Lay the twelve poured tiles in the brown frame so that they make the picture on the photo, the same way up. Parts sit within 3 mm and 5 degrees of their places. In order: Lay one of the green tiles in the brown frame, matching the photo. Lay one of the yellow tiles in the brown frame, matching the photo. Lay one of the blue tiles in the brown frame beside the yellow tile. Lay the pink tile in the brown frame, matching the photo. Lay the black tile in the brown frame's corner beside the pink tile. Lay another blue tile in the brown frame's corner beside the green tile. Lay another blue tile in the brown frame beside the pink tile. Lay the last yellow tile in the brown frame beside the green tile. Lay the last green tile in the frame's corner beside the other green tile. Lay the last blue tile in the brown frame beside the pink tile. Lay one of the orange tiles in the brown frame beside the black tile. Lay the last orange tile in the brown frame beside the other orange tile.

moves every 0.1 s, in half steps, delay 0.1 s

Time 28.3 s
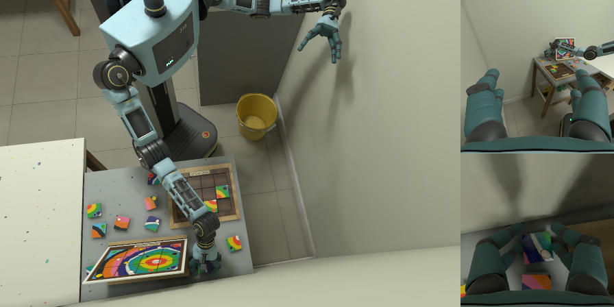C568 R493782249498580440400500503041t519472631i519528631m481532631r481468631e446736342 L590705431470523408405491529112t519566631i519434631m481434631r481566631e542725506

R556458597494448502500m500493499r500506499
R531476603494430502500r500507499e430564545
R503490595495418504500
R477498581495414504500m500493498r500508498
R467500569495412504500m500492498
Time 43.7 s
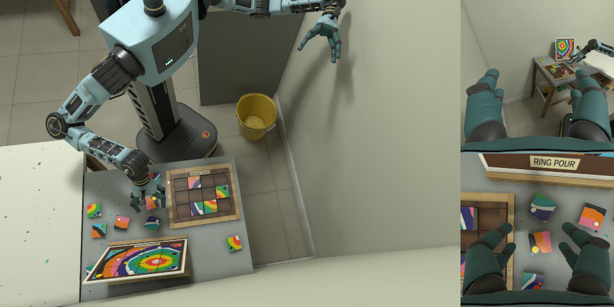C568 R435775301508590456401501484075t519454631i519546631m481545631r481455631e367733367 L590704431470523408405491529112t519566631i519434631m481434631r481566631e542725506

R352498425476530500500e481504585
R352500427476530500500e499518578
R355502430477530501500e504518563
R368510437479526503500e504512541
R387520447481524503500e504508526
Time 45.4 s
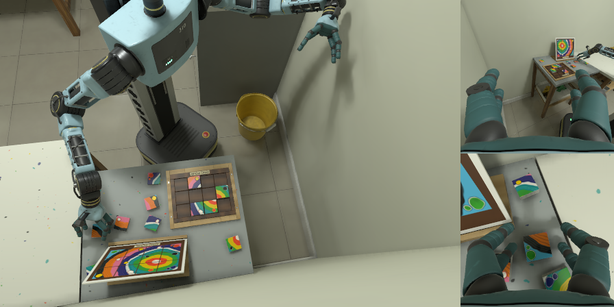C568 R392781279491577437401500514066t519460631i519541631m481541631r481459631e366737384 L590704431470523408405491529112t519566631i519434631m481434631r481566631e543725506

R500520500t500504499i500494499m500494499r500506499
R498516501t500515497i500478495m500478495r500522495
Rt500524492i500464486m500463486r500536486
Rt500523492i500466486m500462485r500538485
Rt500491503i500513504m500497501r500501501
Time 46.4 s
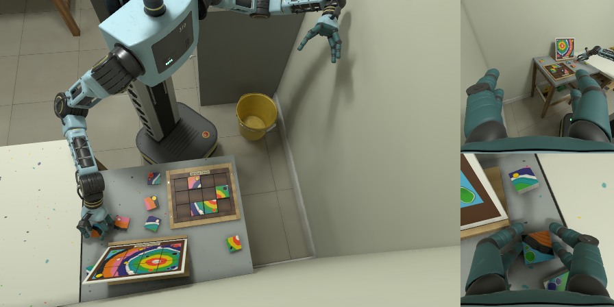C568 R392785279490576436401500514039t519472631i519527631m481532632r481468631e368739384 L590705431470523408405491529112t519566631i519434631m481434631r481566631e543725506

R516454510502488499500
R537444524500476497500m500493499r500506499
R562448541500458497500r500507499e492490531
R583458555500444497500m500493499r500508499e506504543
R602476565500434497500e515516548
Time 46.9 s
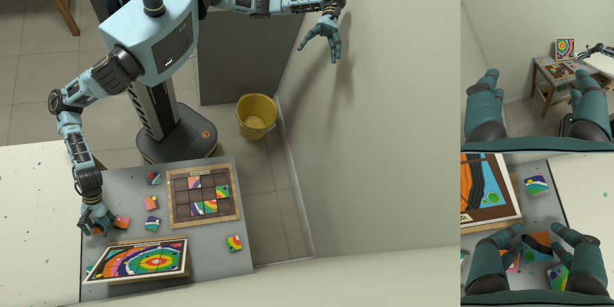C568 R397777282499577436400501502042t519471631i519529631m481531632r481468632e365735386 L590704431470523408405491529112t519566631i519434631m481434631r481566631e542725506

R613488572500426497500m500492498r500509498e511510540
R618496575502422496500e509508529
R619498576502420496500m500491498r500509498e501498513
R619500576502420496500r500510498e504504499
R619500576502418496500e499500480
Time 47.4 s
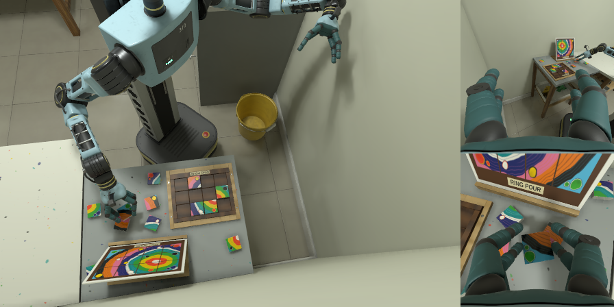C568 R422774297532577445412502452042t519471631i519529631m481531631r481468631e367737394 L590705431470523408405491529112t519566631i519434631m481434631r481566631e543725506

R619500576505418496500m500490498r500511498
R621498578505418496500
R621498578506420498500m500489498
R618500578506420498500r500512498
R606504573504428499500
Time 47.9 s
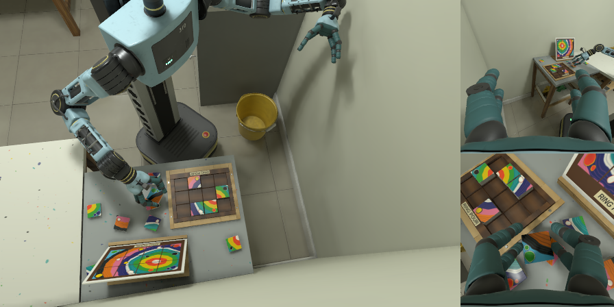C568 R448774313558577474454504411042t519471631i519529631m481531631r481469631e366736385 L590704431470523408405491529112t519566631i519434631m481434631r481566631e543725506

R591510562503436497500m500488498r500513497
R568520547502450499500
R549526535502464499500m500487498
R526522520r500514497
R511512509502492499500
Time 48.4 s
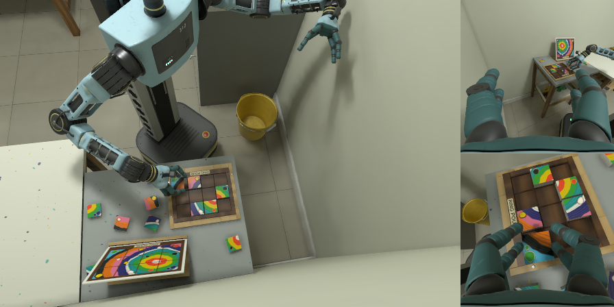C568 R467777326563578502496506400042t519471631i519529631m481531631r481469631e369737369 L590705431470523408405491529112t519566631i519434631m481434631r481566631e542725506

Rm500486497
Rr500514497
Rm500485497r500515497
hold
Rm500484497
R497502500r500516497
R499508498499498498500
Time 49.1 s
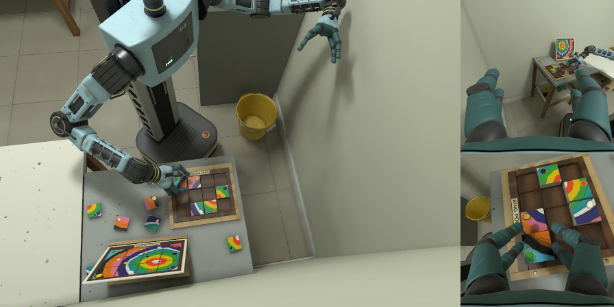C568 R469779327563577505499507400042t519471631i519529631m481531631r481469631e370737367 L590705431470523408405491529112t519566631i519434631m481434631r481566631e542725506

R499516498m500483496r500516496
R499520498r500517496
R498516501
R498510501498500501500
Rm500482496r500518496
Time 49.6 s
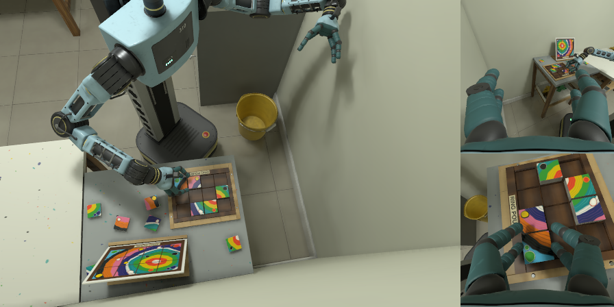C568 R469782327564577505500506400042t519471631i519529631m481531631r481469631e371738368 L590704431470523408405491529112t519566631i519434631m481434631r481566631e542725506

hold
hold
Rt500494500i500507500m500488497r500512497
Rt500483500i500517500m500499500r500501499
Rm500502500r500498500
Rm500505500r500495500
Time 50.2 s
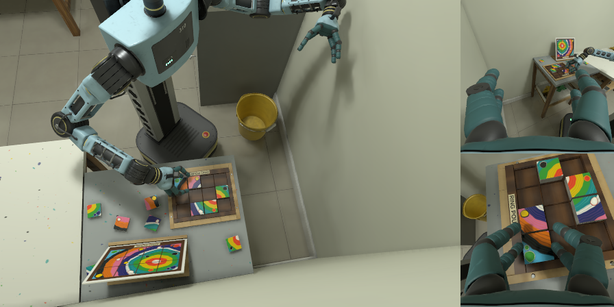C568 R469782327563577505500506400061t519461631i519538631m481532631r481468631e371738368 L590704431470523408405491529112t519566631i519434631m481434631r481566631e542725506

Rm500507500r500494500
Rt500499500m500509500r500491500
Rm500510500r500490500
hold
R498496501r500495500
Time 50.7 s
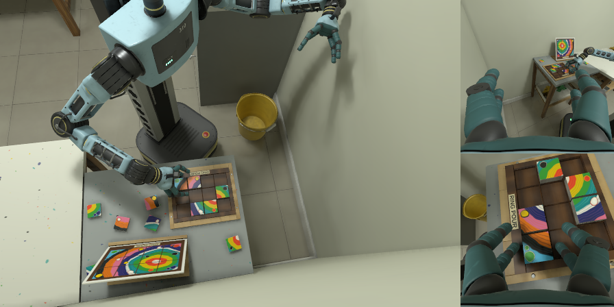C568 R469782327563577505500506400075t519454631i519545631m481541631r481460631e371738368 L590704431470523408405491529112t519566631i519434631m481434631r481566631e542725506

R498482501
R496466501500498500500
R478454506500494500500m500501500
R455454510498488501500
R422468517494480502500
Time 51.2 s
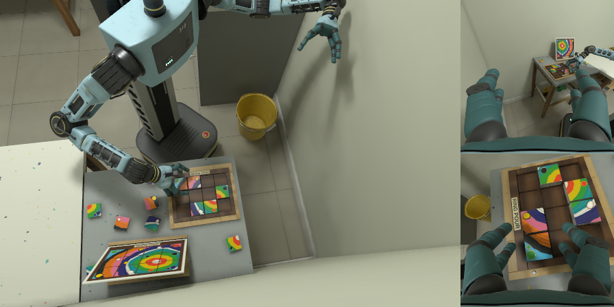C568 R468778327563577505501506400075t519454631i519545631m481545631r481455631e370737367 L590705431470523408405491529112t519566631i519434631m481434631r481566631e542725506

R398486523493474504500
R388504523493470504500e467476574
R395518523493472504500e487498580
R415528518494476502500e505516573
R439534516497484503500e515524556
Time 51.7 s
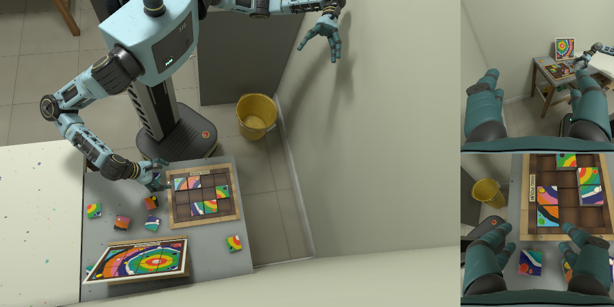C568 R448775332560579512519501402075t519454631i519545631m481545631r481455631e362731380 L590704431470523408405491529112t519566631i519434631m481434631r481566631e542725506

R465526509498490501500e512518532
Re507510515
hold
hold
hold
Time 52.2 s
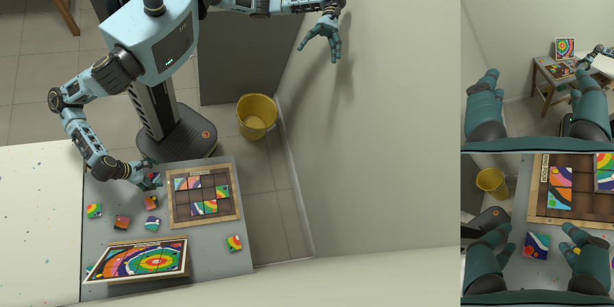C568 R441779334558580516526500403075t519454631i519545631m481545631r481455631e364734387 L590704431470523408405491529112t519566631i519434631m481434631r481566631e542725506

R497514503t500506500i500494500m500495500r500506500
R498528504t500512500i500488500m500489500r500512500
R498534504t500512500i500488500m500489500
R500528503t500512500i500488500m500489500r500512500
R497520503t500504499i500494499m500494499r500506499
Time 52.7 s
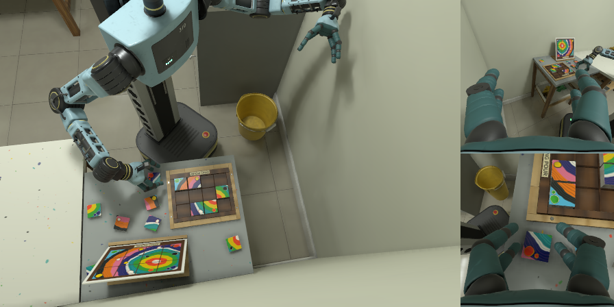C568 R441784334558580516526500403054t519465631i519535631m481536631r481465631e365735388 L590705431470523408405491529112t519566631i519434631m481434631r481566631e542725506

R498514501t500515497i500477495m500477495r500523495
R497508500t500523492i500464486m500464486r500536486
R497506500t500522493i500467487m500463486r500536486
Rt500491503i500513504m500498501r500501501
Rm500498501
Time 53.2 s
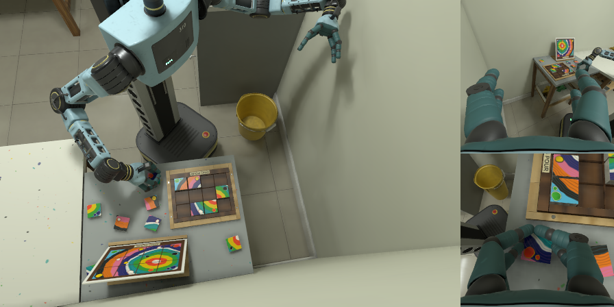C568 R441786334558580516526500403000t519489625i519502622m481531631r481470631e365736388 L590705431470523408405491529112t519566631i519434631m481434631r481566631e542725506

Rm500497501
R497504500m500495500r500503500
R497490500
R500474500501500502500m500494500r500504500
R516454500500508506500
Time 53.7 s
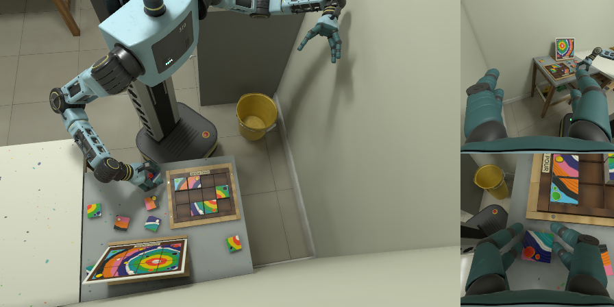C568 R440785334558580516526500403041t519471631i519528631m481532632r481468631e365735388 L590705431470523408405491529112t519566631i519434631m481434631r481566631e542725506

R535444501499520514500m500493499r500505500
R559450501497534524500r500506499
R579462500498546531500r500507499
R595478497500556534500m500493499r500508499
R604490494505564533500m500492498
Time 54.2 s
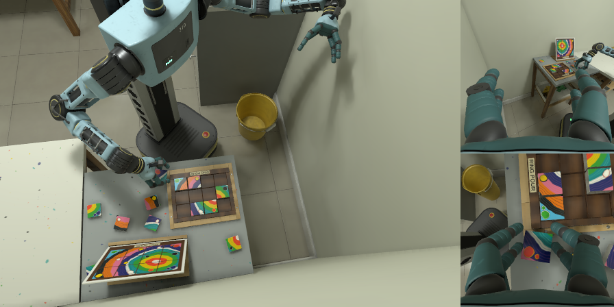C568 R451776334547588504506502400041t519471631i519528631m481531632r481468632e366736382 L590704431470523408405491529112t519566631i519434631m481434631r481566631e542725506

R607496492507570529500r500509499
R608496490507574520500r500509498
R610496492506574510500m500491498r500510498
R610496495503576500500
R606496497496574490500r500510498
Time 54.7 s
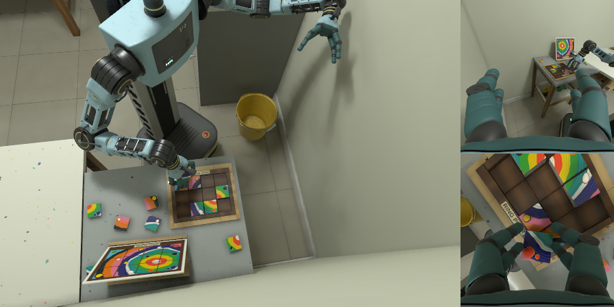C568 R474776331528595489455503411041t519471631i519528631m481531631r481469632e387747360 L590705431470524408405491529112t519566631i519434631m481434631r481566631e542725506

R603496500490574482500m500490498
R598496502482572476500r500511498
R593496504476568473500m500489498
R583500507472562474500m500489497r500511497
R573508508472554477500m500488497r500512497
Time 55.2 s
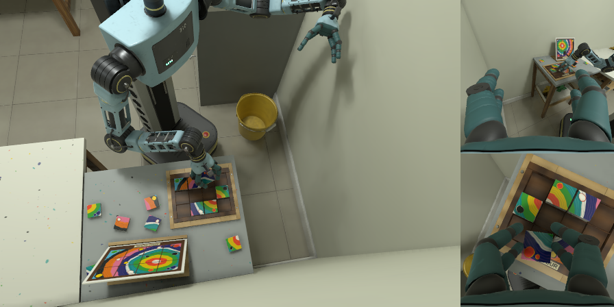C568 R496775330528589464416505446041t519471631i519528631m481531631r481469631e410756363 L590705431470523408405491529112t519566631i519434631m481434631r481566631e542725506

R558518508474542483500
R541526507481530487500
R521522506489516494500m500487498r500513498
Rm500487497r500513497
Rm500486497
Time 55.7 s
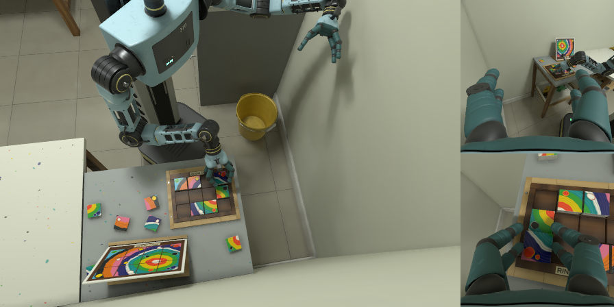C568 R507778331524579444405507469041t519471631i519528631m481531631r481469631e421758370 L590705431470523408405491529112t519566631i519434631m481434631r481566631e542725506

hold
Rm500485497r500514497
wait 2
R499500498m500484497r500515497
R497502497
Rm500483497
hold
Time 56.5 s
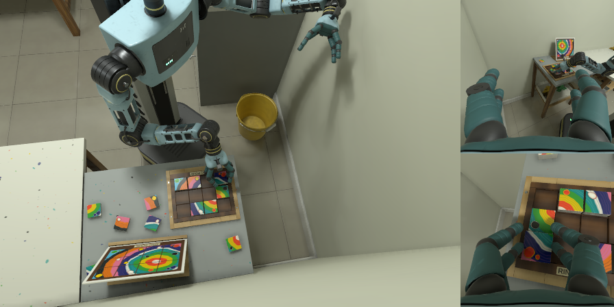C568 R507779331524579444405507469041t519471631i519528631m481531631r481469631e421759371 L590705431470523408405491529112t519566631i519434631m481434631r481566631e542725506

Rr500516497
Rm500482497
Rr500517497
R496502501500502500500m500482496
R494508502500504497500
R495514504500506497500r500518496
R497520503m500482495
R497518500m500481495r500519496
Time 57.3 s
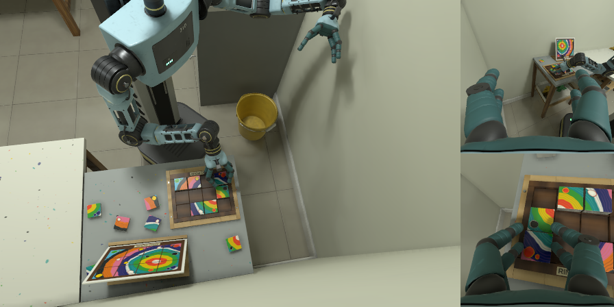C568 R506780331524579443405508471041t519471631i519528631m481530632r481469631e420759371 L590705431470523408405491529112t519566631i519434631m481434631r481566631e542725506

hold
hold
Rr500520496
Rm500481494r500520495
Rr500521495
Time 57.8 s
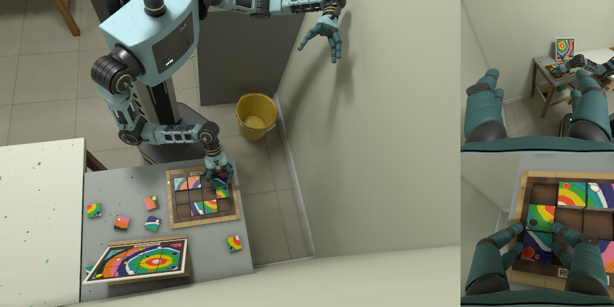C568 R506783331524579443404508471041t519471631i519528631m481530632r481469632e420759372 L590705431470523408405491529112t519566631i519434631m481434631r481566631e542725506

Rt500488500i500512500m500492497r500509498
Rt500483500i500517500m500500499r500502499
Rm500502499r500499499
Rm500504499r500496499
Rm500506500r500494500
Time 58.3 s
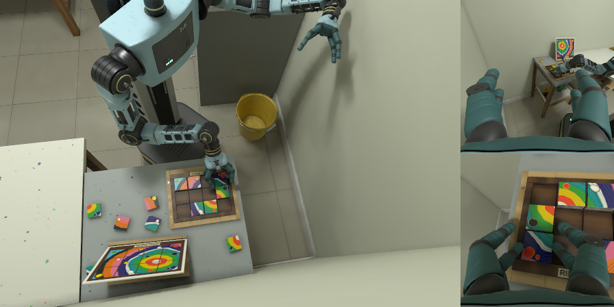C568 R506783331524579443404508471071t519456631i519543632m481533630r481468631e420759372 L590705431470523408405491529112t519566631i519434631m481434631r481566631e542725506

Rm500509500r500491500
Rm500510501r500490501
Rm500508501r500491500
hold
hold
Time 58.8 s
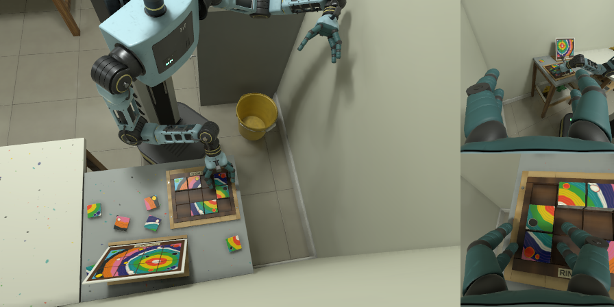C568 R506783331524579443404508471074t519455631i519545632m481544631r481456631e420759372 L590705431470523408405491529112t519566631i519434631m481434631r481566631e542725506

R497490500
R497474500e508498491
R489458494500496500500e501496483
R474452483500490500500e482494476
R450462464498480501500e448490468
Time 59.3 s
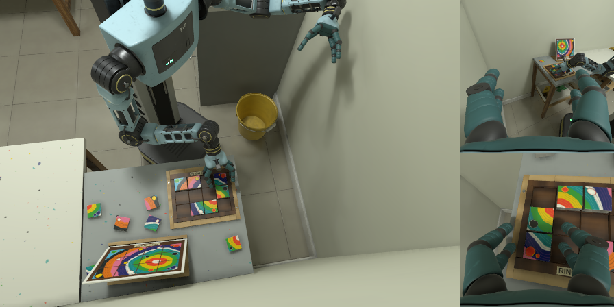C568 R506779331524579443405508471074t519455631i519545632m481545631r481455631e420759371 L590705431470523408405491529112t519566631i519434631m481434631r481566631e542725506

R424478447500470503500e409484463
R403492434498462504500e375470457
R389498424497456503500e353450459
R385498420497452503500
R381498418496452501500
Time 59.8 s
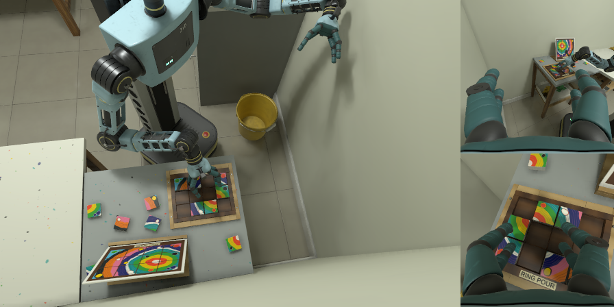C568 R490775320535579449413506451075t519454631i519545632m481545631r481455631e400754363 L590705431470523408405491529112t519566631i519434631m481434631r481566631e542725506

R381496418494452502500
R381498418494452502500
R381496418494452502500
R381496418496452501500
R389500421496454501500
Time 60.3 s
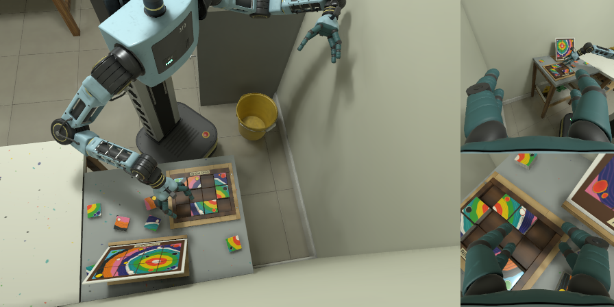C568 R465775303550579463437503422075t519454631i519545631m481545631r481454631e371735360 L590704431470523408405491529112t519566631i519434631m481434631r481566631e542725506

R401508429494460500500
R419518443494468500500
R440528459497476500500
R462528478497484500500
R481518490
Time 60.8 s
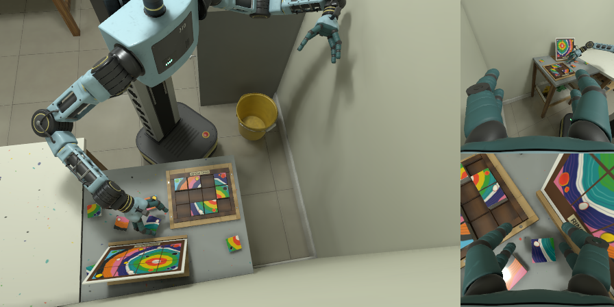C568 R445778288559578477463501407075t519454631i519545631m481545631r481455631e364725359 L590704431470523408405491529112t519566631i519434631m481434631r481566631e542725506

hold
hold
hold
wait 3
R500498503
hold
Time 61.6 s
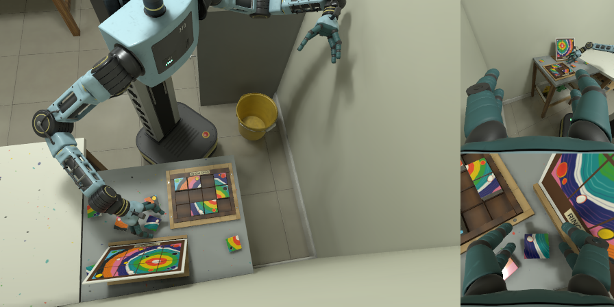C568 R443780288559577478465500406075t519454631i519545631m481545631r481455631e364725360 L590704431470523408405491529112t519566631i519434631m481434631r481566631e542725506

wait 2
R501512502t500511500i500489500m500489500r500512500
R504524502500498500500e505498490
R504530502t500511500i500489500m500489500r500512500
R501526502t500502500i500498500m500498500r500502500
R498520501t500510499i500486498m500486498r500514498
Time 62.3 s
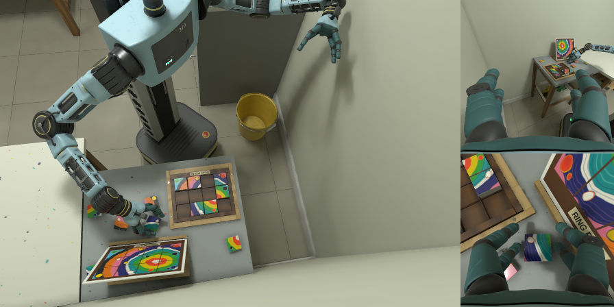C568 R444783288559577478466500406053t519466631i519535632m481535631r481466631e365725359 L590704431470523408405491529112t519566631i519434631m481434631r481566631e542725506

R498512501t500505500i500495500m500495500r500505500
R498506501t500502500i500498500m500498500r500502500
R498504501t500509498i500485496m500482496r500517496
Rt500501500i500501500m500496500r500503500
Rt500499500i500502500
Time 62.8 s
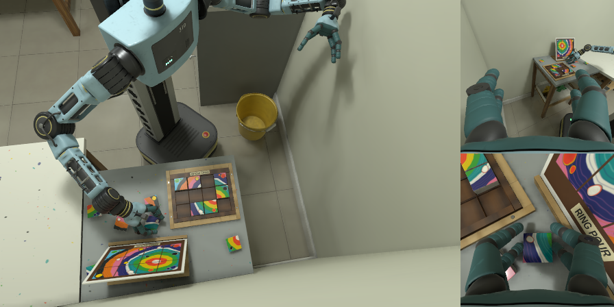C568 R444786288559577478466500406031t519475630i519522630m481531631r481470631e365726359 L590704431470523408405491529112t519566631i519434631m481434631r481566631e542725506

Rm500496500
R500500500r500503500
R500488500m500495499r500504500
R501470504m500494499r500505500
R506452522500496500500
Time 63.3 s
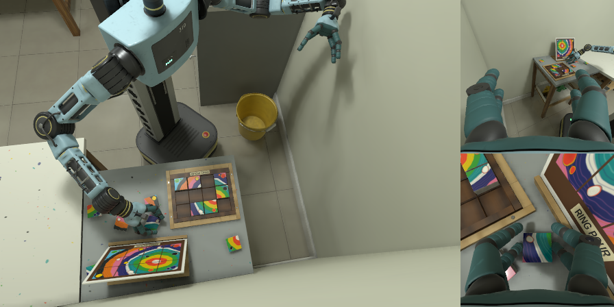C568 R444784288559578478466500406042t519471631i519529631m481531631r481468631e365725359 L590705431470524408405491529112t519566631i519434631m481434631r481566631e542725506

R512442548502490499500m500494499e489498520
R529448579503482500500r500506499e489510533
R544460602504476499500m500493499r500507499
R567476617504472499500
R585488619504470499500m500492499r500508499
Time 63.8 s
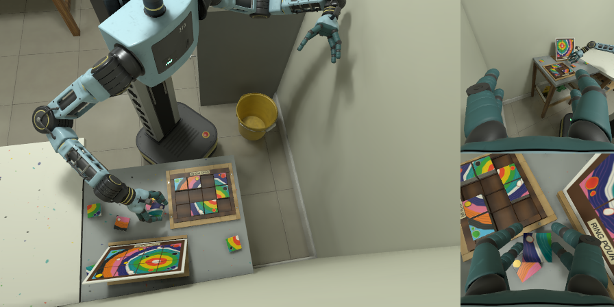C568 R450775302561578485475501403042t519471631i519529631m481531631r481469632e363726363 L590704431470523408405491529112t519566631i519434631m481434631r481566631e542725506

R604496614506468498500
R619498603506466498500
R631498590507466499500r500509498
R635498576507466499500m500491498
R625502558504470499500r500510498
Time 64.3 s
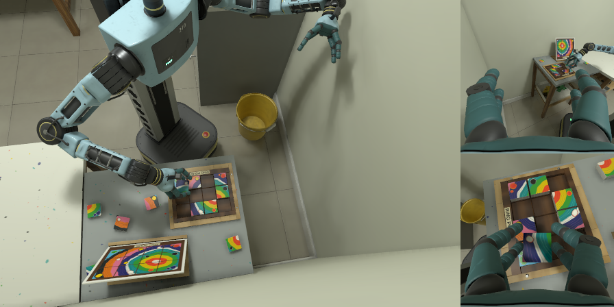C568 R474774324563578503499505400042t519471631i519529631m481531631r481469631e368727355 L590704431470524408405491529112t519566631i519434631m481434631r481566631e542725506

R608510541504474499500
R582518527503480500500m500490498r500510498
R558524518502486499500r500511498
R532520509
R514512504m500489498
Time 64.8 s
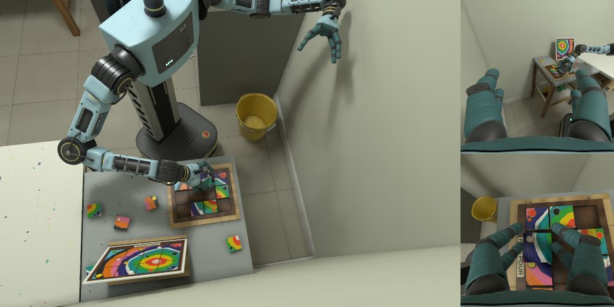C568 R495778332561578515515507401042t519471631i519529631m481531631r481469631e386733341 L590705431470523408405491529112t519566631i519434631m481434631r481566631e542725506

Rr500512498
hold
Rm500488498
R498500501r500512497
R500508500r500513497
R500516500502498499500m500487498
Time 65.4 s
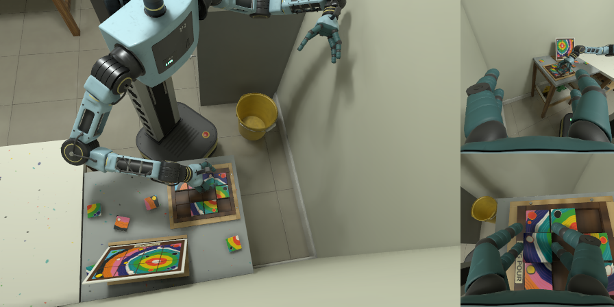C568 R495779332562577515515507401042t519471631i519529631m481531631r481470631e387733341 L590704431470523408405491529112t519566631i519434631m481434631r481566631e542725506

R500520500
R498520501r500513497
R497514500m500486497
Rr500514497
Rm500485497
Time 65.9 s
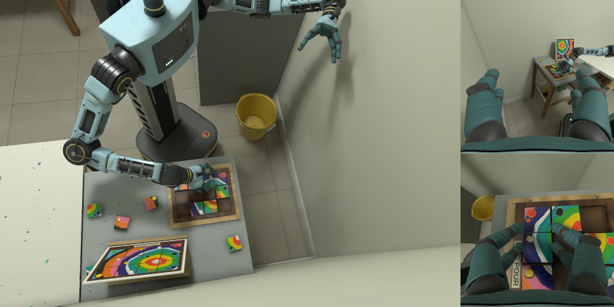C568 R496783332562577516516508402042t519471631i519529631m481531631r481470631e387735342 L590704431470523408405491529112t519566631i519434631m481434631r481566631e542725506

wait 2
Rm500484497
Rr500515497
hold
R499498498m500483496
hold
Rr500516497
R498498501m500483496
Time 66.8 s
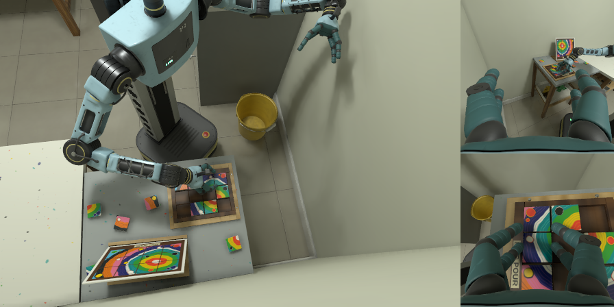C568 R496783332562577516516508402042t519471631i519529631m481530631r481469631e387735342 L590704431470523408405491529112t519566631i519434631m481434631r481566631e542725506

Rr500517496
Rt500493500i500507500m500489497r500510497
Rt500484500i500516500m500501499r500499499
Rt500485500m500504500r500496500
Ri500511500m500507500r500494500
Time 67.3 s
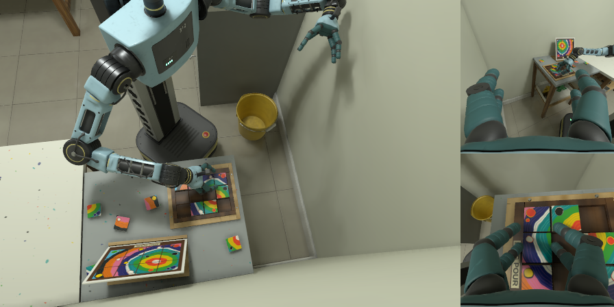C568 R496783332562577516516508402061t519461631i519538631m481531631r481468631e387735342 L590704431470523408405491529112t519566631i519434631m481434631r481566631e542725506

Rm500508500r500492500
Rm500510500r500490500
Rm500509500r500491500
hold
Rm500504500
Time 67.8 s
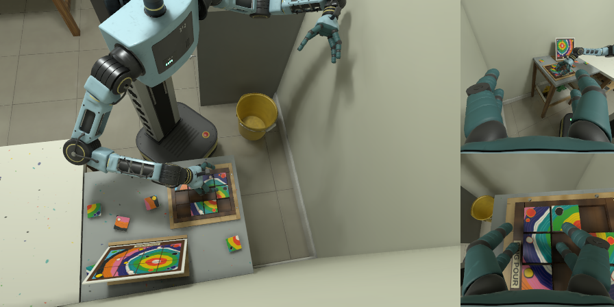C568 R496783332562577516516508402074t519455631i519545631m481542631r481458631e387735342 L590705431470523408405491529112t519566631i519434631m481434631r481566631e542725506

hold
R497496500
R497482500
R500464497
R507452481500502500500
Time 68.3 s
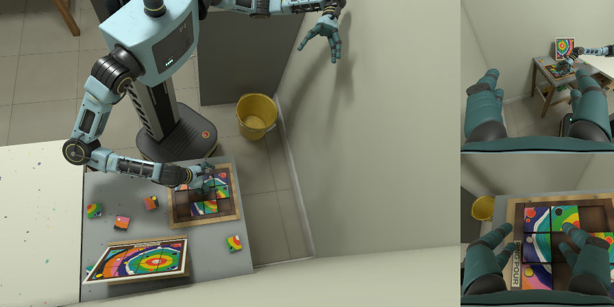C568 R495781332562577516516508402074t519455631i519545631m481545631r481455631e387734342 L590704431470523408405491529112t519566631i519434631m481434631r481566631e542725506

R517452461498504501500
R527468431496508501500
R539484405496510501500
R548494384496514501500
R554498373496516501500
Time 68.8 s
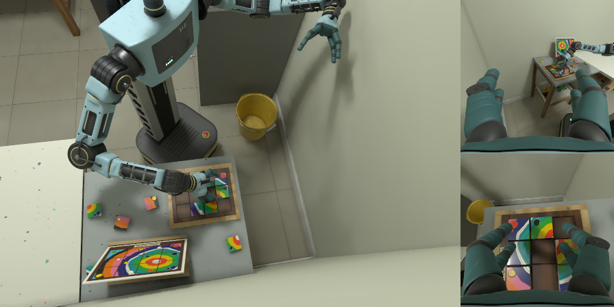C568 R502774316562578511510506401074t519455631i519545631m481545631r481455631e396734337 L590704431470523408405491529112t519566631i519434631m481434631r481566631e542725506

R555498368494516502500
R556498366494516502500
R558498365494516502500
R557500368494516502500
R551508379491516502500
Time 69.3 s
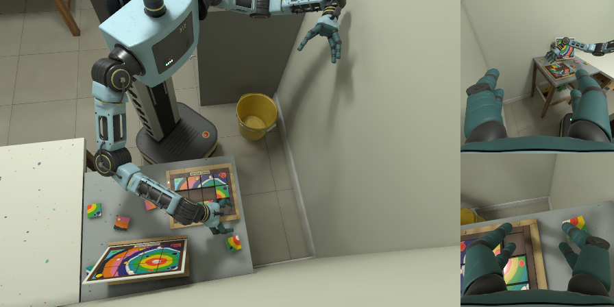C568 R513774290561579503500504400074t519455631i519545631m481545631r481455631e414734332 L590704431470524408405491529112t519566631i519434631m481434631r481566631e542725506

R543516397493514501500
R531526423494510502500
R521530448496508501500
R510524472
hold
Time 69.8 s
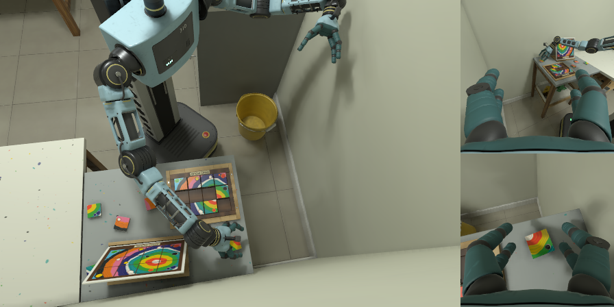C568 R521778271560580497493502400074t519455631i519545631m481545631r481455631e436727330 L590705431470523408405491529112t519566631i519434631m481434631r481566631e542725506

hold
hold
hold
hold
R500512503t500506500i500494500m500494500r500506500
R504524505498502501500t500512500i500488500m500488500r500512500
